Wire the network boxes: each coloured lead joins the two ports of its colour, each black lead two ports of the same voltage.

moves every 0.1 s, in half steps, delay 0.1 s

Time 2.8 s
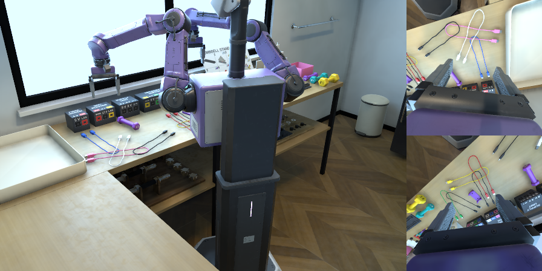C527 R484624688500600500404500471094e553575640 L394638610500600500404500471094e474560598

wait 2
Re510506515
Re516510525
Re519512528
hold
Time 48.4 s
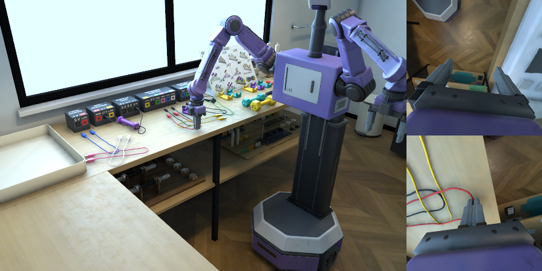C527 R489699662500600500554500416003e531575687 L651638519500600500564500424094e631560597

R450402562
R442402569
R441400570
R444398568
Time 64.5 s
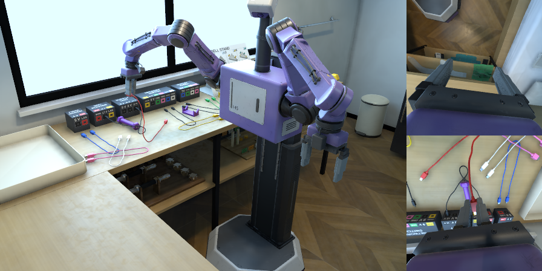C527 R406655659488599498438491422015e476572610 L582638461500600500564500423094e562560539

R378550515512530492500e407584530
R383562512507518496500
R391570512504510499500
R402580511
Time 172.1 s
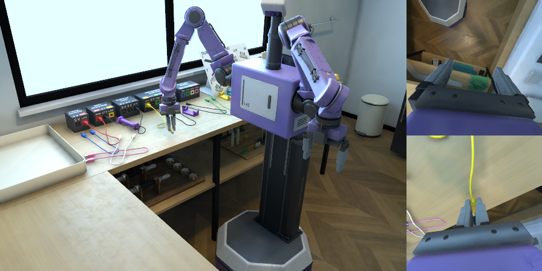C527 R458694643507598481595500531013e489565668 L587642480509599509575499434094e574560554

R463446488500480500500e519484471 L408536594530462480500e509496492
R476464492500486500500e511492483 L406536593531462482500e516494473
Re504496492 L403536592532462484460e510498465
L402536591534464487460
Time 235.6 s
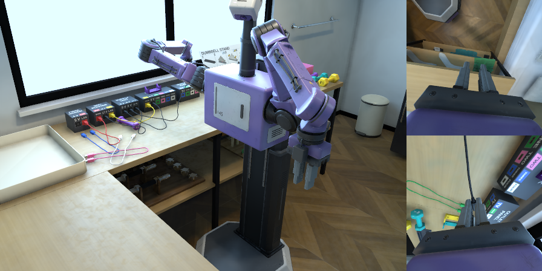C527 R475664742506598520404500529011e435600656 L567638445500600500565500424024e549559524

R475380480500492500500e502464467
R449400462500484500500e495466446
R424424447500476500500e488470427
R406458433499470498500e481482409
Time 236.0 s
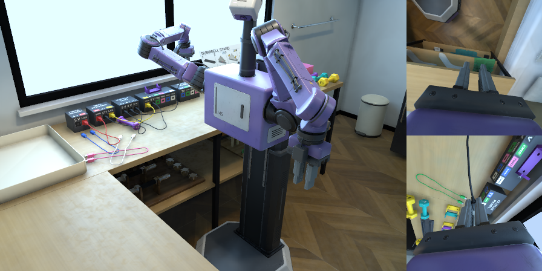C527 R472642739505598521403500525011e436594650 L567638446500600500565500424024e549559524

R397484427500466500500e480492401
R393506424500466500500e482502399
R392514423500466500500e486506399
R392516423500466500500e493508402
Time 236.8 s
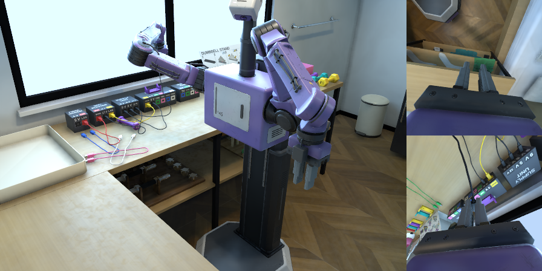C527 R436640712497597523401501485011e432594616 L567638445500600500565500424024e549559524

R392516423500466500500e513512429
R394514422500466500500e515512435
R394514422500466500500e515512442
R394514422499466503500e515510450
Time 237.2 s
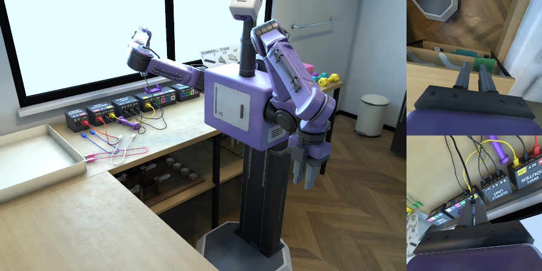C527 R417642698493597522406501465011e434596603 L567638445500600500565500424024e549559524

R394518422499468503500e513510458
R395522423499470503500e512514463
R395528423500474500500e507518471
R396532425500478500500e505520475
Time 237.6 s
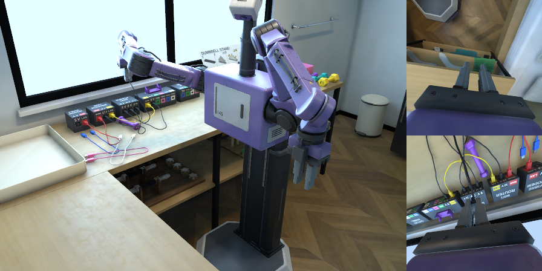C527 R399645684488597520415500447011e437599595 L567638445500600500565500424024e549559523

R397538424500480500500e501524480
R400544427499484503500e499526484
R402550428499488503500e493530493
R403554429e491534497
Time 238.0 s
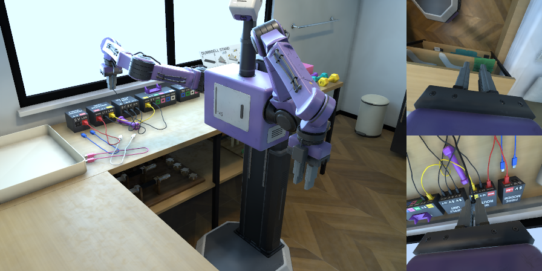C527 R381652670486597518422501437011e437603592 L567638445500600500565500424024e549559524

R406558430e487540502
R407562432
R408564433
R414570439
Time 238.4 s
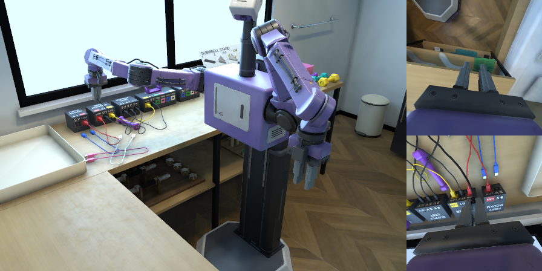C527 R364662657485597518424501435011e435609591 L567638445500600500565500424024e549559524

R421576444e479548526
R441586462e481556522
R459594477e484562520
R478598493
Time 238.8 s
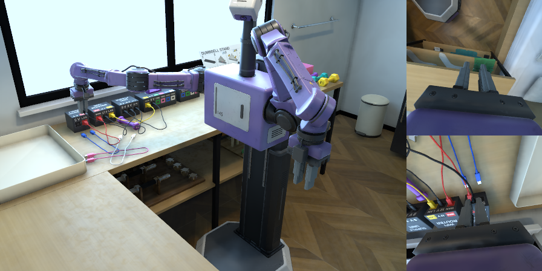C527 R351675647485597518424501435011e432617596 L567638445500600500565500424024e549559523

R489594505
R488568515
R485540522500498500500
R486516519
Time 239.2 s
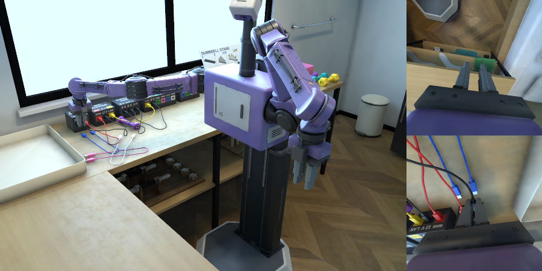C527 R347691646485597518424500435011e430626599 L567638445500600500565500424024e549559523

R493504512
hold
hold
hold
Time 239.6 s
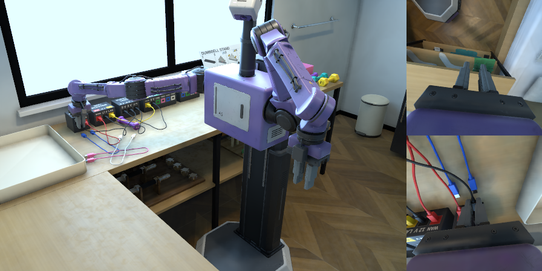C527 R345693648485597518425500434011e429627602 L567638445500600500565500424024e549559523

R496498505
R492500513500502500500
R487500520
R484500523501502502500
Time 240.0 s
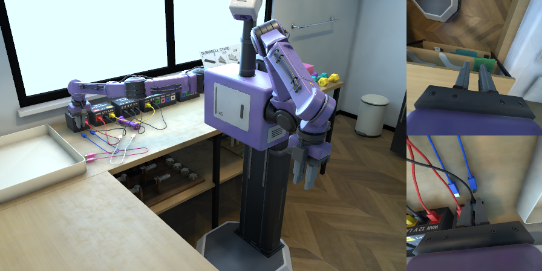C527 R345693649485597518425500434011e428627604 L567638445500600500565500424024e549559523

R480500525502500503500
R479500526503500505500
R480498525
hold
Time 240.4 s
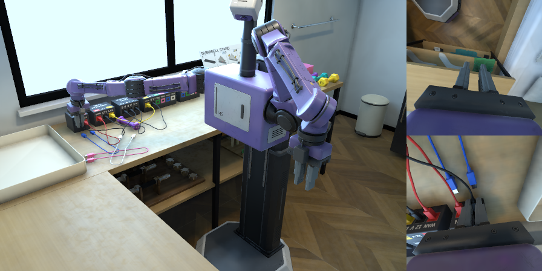C527 R343693652486597518424501435011e427628609 L567639445500600501565500424024e549559523

R489498512503500505500
R494498509503500505500e505506485
R498498504502500503500 L495498503
R502498499
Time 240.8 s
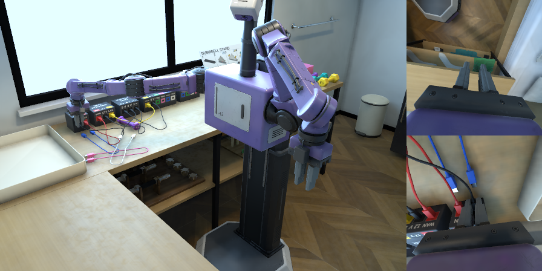C527 R343693652486598517425500434011e426628610 L567638445500600501565500424024e549559524

R502498499501502502500
R503498498
L503500501
hold
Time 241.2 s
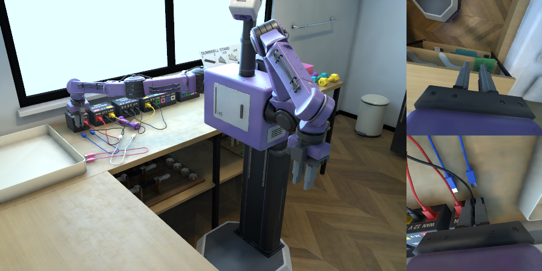C527 R343693652485597517424499435011e427628608 L566638445500600500565500424024e549559523

hold
R503498498502500499510 L503500501
hold
R502498499
hold
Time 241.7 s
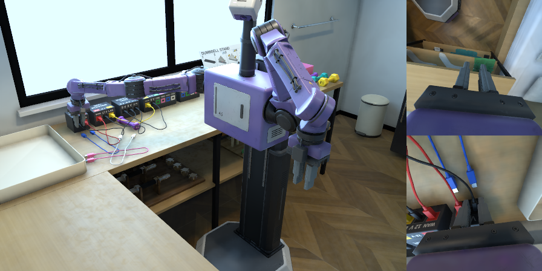C527 R343693652485597517424500434021e427628608 L567638445500600500565500424024e549559523

R502492499
R506476494
R513456477
R521438455
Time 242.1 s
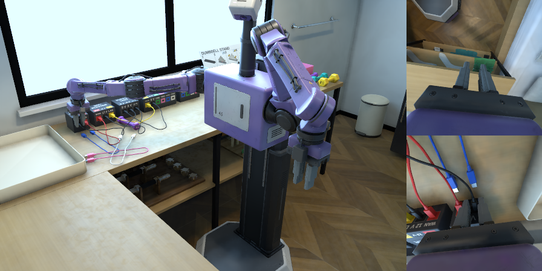C527 R343692651485597517424500435021e427627607 L567638446500600500565500424024e549559524

R528438426e529464424
R531450398e537470414
R532466381e548480409
R533476371e548486413
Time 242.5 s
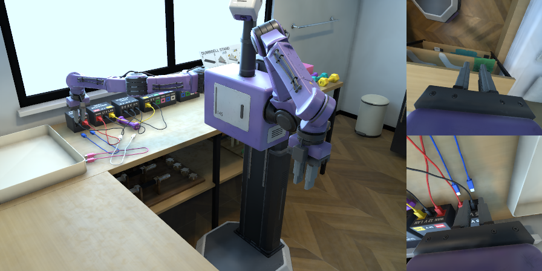C527 R348682641485597517424500434021e432621595 L567638446500600500565500424024e549559524

R533478371e553486420
R534478370e557484427 L500500500
R533478371e554488436
R531476369e554488443
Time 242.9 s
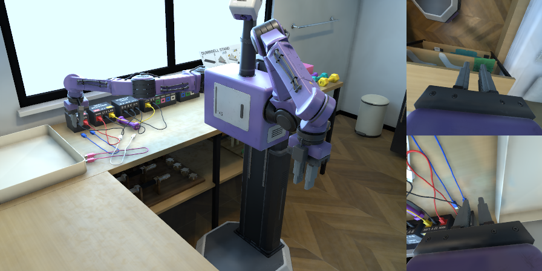C527 R354678618485597518424500435021e441618581 L567638445500600500565500424024e549559523

R531476369e551490450
R532478374
R529482390
R522486416
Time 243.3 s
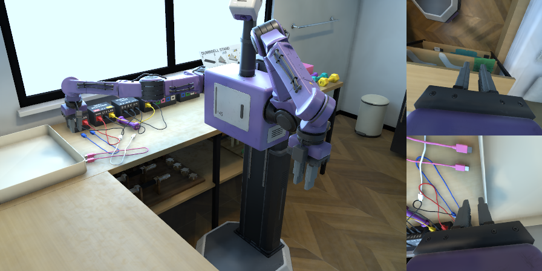C527 R360674595485597518424500435021e451616571 L567638445500600500565500424024e549559523

R513490446
hold
hold
R500500500
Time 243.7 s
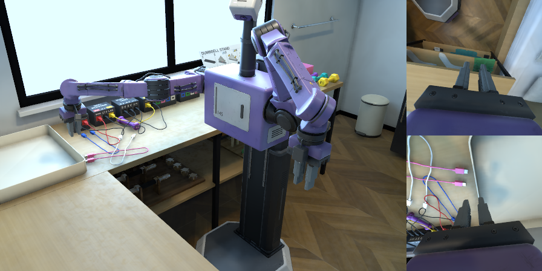C527 R363672584485597518424500435021e455615568 L567638445500600500565500424024e549559523

R500500500
hold
B496500500
B485500500
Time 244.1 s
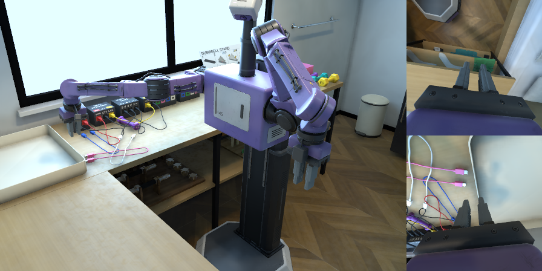C527 R363672584485597517424500435021e455615568 L567638445500600500565500424024e549559523

B469500499
B455500499
B445500499
B442500499
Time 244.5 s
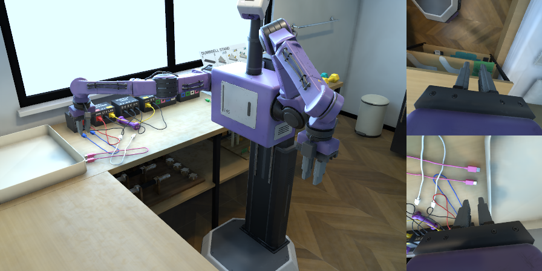C527 R373672593486597518424501435021e463615575 L576638454501600501564500424024e557559530

B444500498
B453500498
R496504498500500500500 B466500499
B482500500
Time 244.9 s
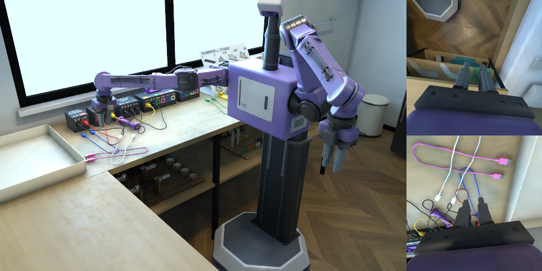C527 R390671608485597517424500435021e480615590 L593638469500600500564500423024e574559545

hold
hold
hold
hold
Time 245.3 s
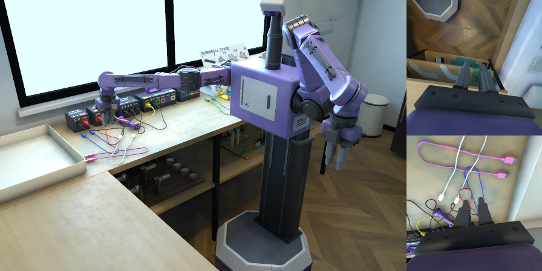C527 R392672609485597517424500435021e484615593 L594638470500600500564500423024e577559548

R504496502
hold
hold
hold
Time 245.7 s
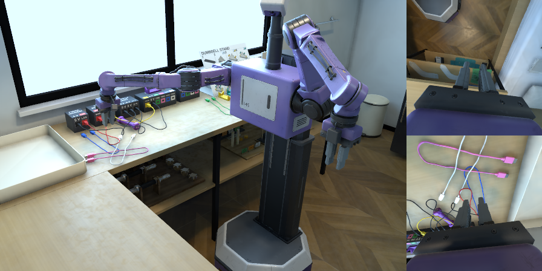C527 R392671609485597517424500435021e484615593 L595638470500600500564500423024e577559548

hold
hold
R506504487499496498500
R508512468495490496500
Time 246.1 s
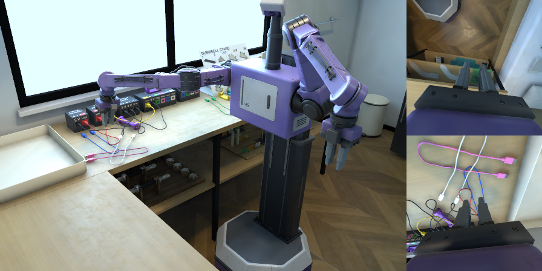C527 R392672609485597517424500435021e484615593 L595638470500600500564500423024e577559548

R516524437490480492500
R523532411487470487500
R530538392485464484500e504508495
R531540387485462481500
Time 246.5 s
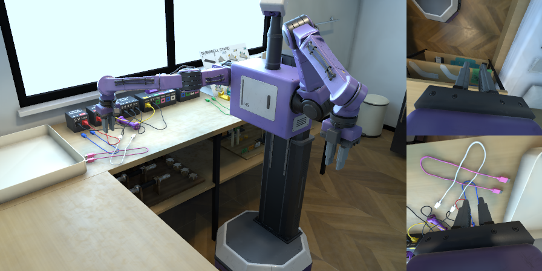C527 R395676598489599510433500426021e485614593 L595638470500600500564500423024e577559548

R530548392486464483500
R527552403487468484500
R519552435492478488500
R510544465496488493500
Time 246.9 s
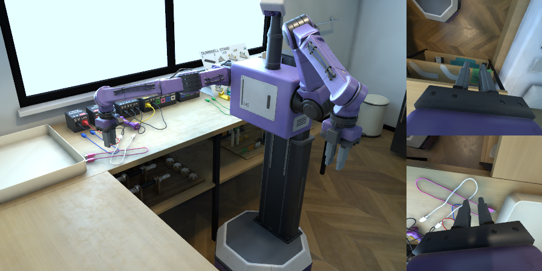C527 R401684579498600501450500413021e484617593 L595638470500600500564500423024e577559548

R502528489
hold
R500502500
hold
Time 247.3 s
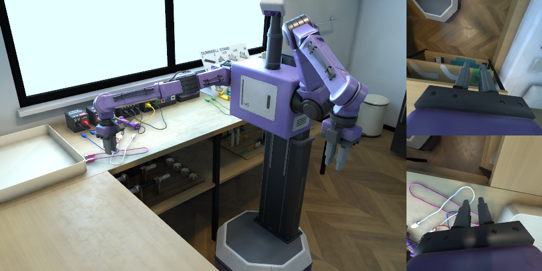C527 R401689577500600500453500412021e482619594 L595638470500600500564500423024e577559548

hold
R503510501500494500500
R504522499500488500500e504518495
R506540501500484500500
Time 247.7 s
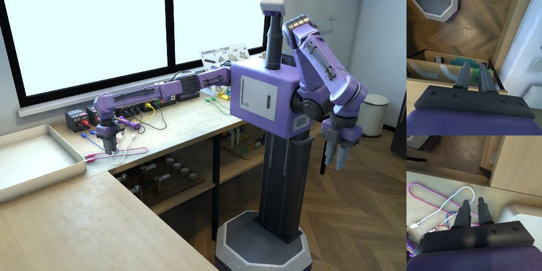C527 R402690577500600500455500411021e483619594 L595638470500600500564500423024e577559548

R506550501500486500500
R504554502500490500500
R503552501
R500542500
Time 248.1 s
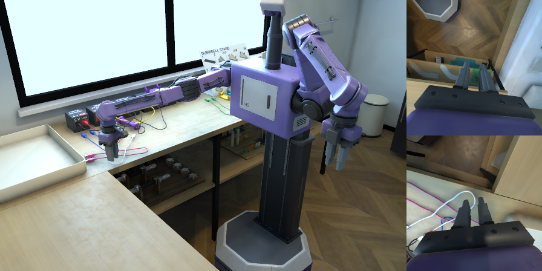C527 R403698577500600500462500407021e483624593 L595638470500600500564500423024e577559548

R500534500
R500520500
hold
hold
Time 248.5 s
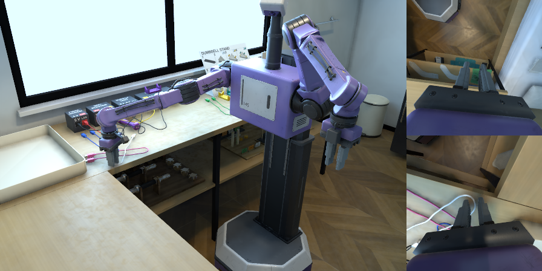C527 R403704577500600500462500407021e482627594 L595638470500600500564500423024e577559548

hold
R502500499500500500479
hold
R500500500
hold
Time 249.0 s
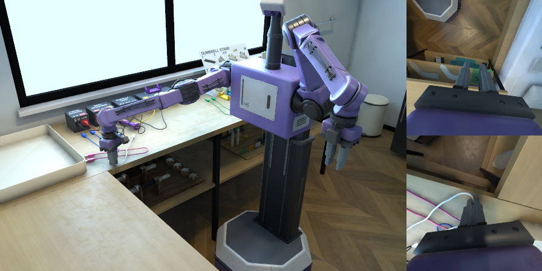C527 R403704577500600500462500407003e482627594 L595638470500600500564500423024e577559548

hold
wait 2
Re495482503
Re488466510 Le500502500
Re484456515
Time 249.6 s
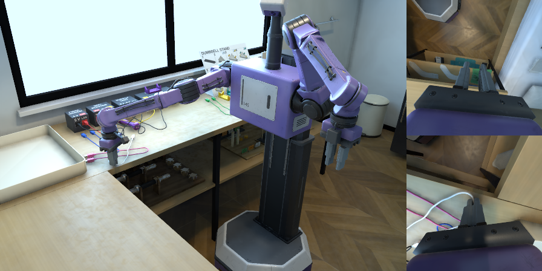C527 R403704577500600500462500407003e482627594 L595638470500600500564500423024e577559548

Re482456519
Re481458522
Re476462525
Re477466527
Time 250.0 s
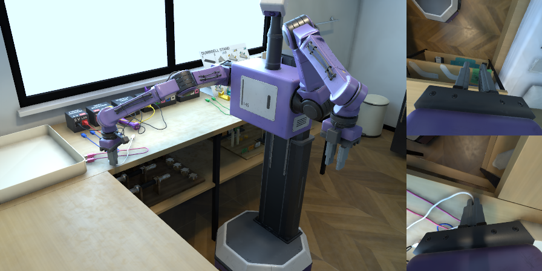C527 R403704577500600500462500407003e479619597 L595638470500600500564500423024e577559548

R500494500e481466526
R502478503e487458523
R503454508e499452513
R503424512e512440507
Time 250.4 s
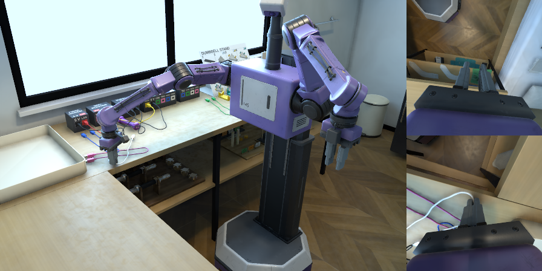C527 R403702577500600500462500407003e475613601 L595638470500600500564500423024e577559548

R504400517500500500500e520432506
R505380518e524426508
R505372518e525426512
R504366517e525432517
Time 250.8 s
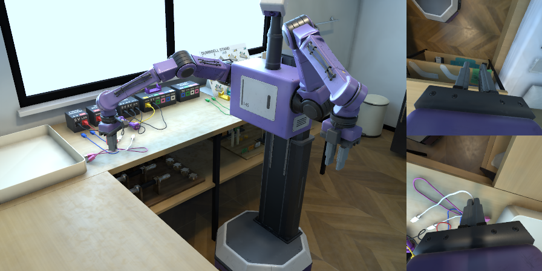C527 R403685580499600500462500407003e478601603 L595638470500600500564500423024e577559548

R504366517e521436522
R503364512e520444523
R502364511e516452521
R502364506e511462521
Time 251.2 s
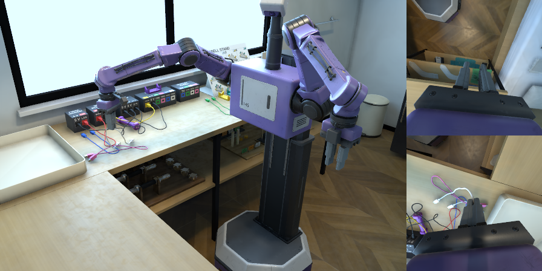C527 R404661582499600500462500407003e482589606 L595638470500600500564500423024e577559548

R501366504e505468526
R501366502e496474531
R500366500e487482535
R500366500
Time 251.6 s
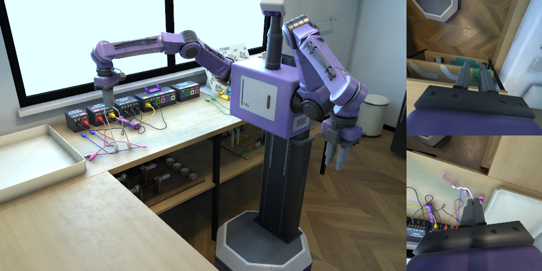C527 R404637583500600500462500407003e484583610 L595638470500600500564500423024e577559548

R504374509
R513394530
R526422557500498500500
R543456587
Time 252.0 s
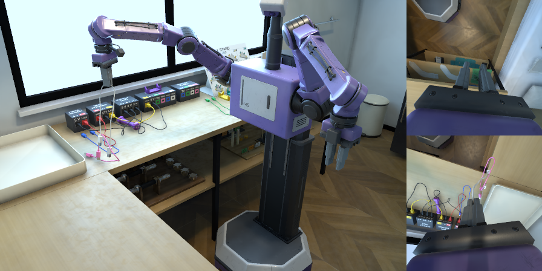C527 R405616585500600500462500407003e480580617 L595638470500600500564500423024e577559548

R555484610e589422516
R560500621e594430515
R558504625e583444517
R556506626e572454522
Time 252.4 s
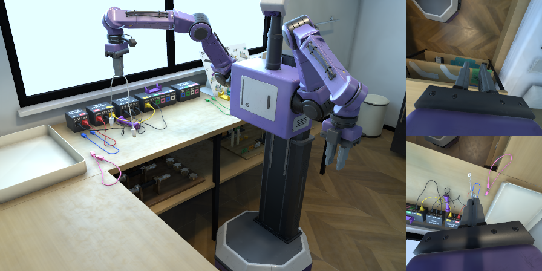C527 R414613604499600499463499407003e494568621 L595638470500600500564500423024e577559548

R556506626e564462525
R558506625502498499500e559468528
R558504622e553472530
R558504622e549476530
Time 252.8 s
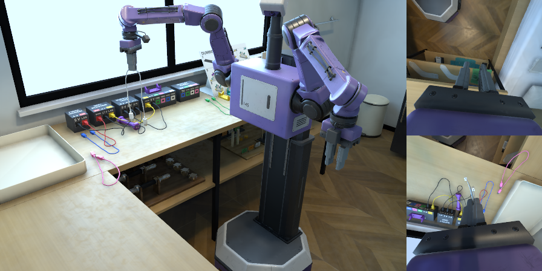C527 R423614626499600499464499407003e506560625 L595638470500600500564500423024e577559548

R557504623e544480531
R557506623e534488516
R557506623e525496502
R558504622502498499500e513504484
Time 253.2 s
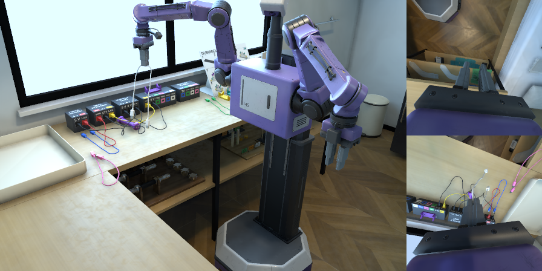C527 R433615648499600499464499407003e515556631 L595638470500600500564500423024e577559548

R560504621e500508474
R562504620e486512468
R563504619e474514472
R565504618e464516478
